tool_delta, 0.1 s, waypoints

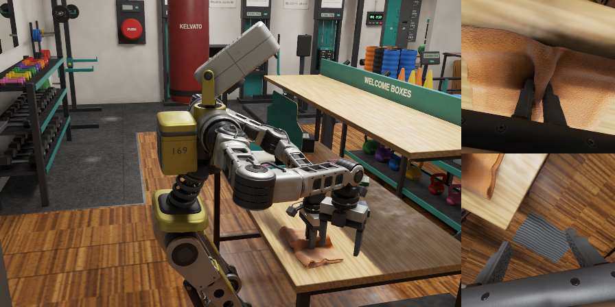R 298 599 997, 0 100 0, 85 0 -52, 80. L 272 731 1229, 0 100 0, -23 0 97, 15. Base. Camera 750, 1 33 94, 100 -2 0

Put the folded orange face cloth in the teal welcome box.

R500500499500499501500 L500500504499500500495 B500500500
